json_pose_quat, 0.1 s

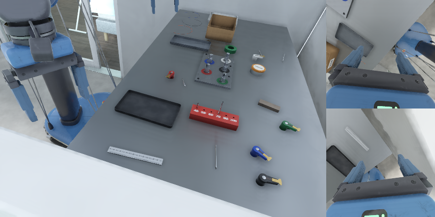R 234 -686 218, 6 -14 -99, -74 -67 5, 94. L 479 -19 188, 10 -8 -99, -99 -10 -9, 94. Camera 412 -989 497, 7 72 -69, 100 -4 6
{"right": {"position": [0.234, -0.686, 0.218], "rotation": [0.054, 0.911, -0.405, 0.057], "gripper": 0.094}, "left": {"position": [0.479, -0.019, 0.188], "rotation": [0.002, -0.738, 0.672, -0.063], "gripper": 0.094}}

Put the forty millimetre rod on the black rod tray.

{"right": {"gripper": 0.091}}
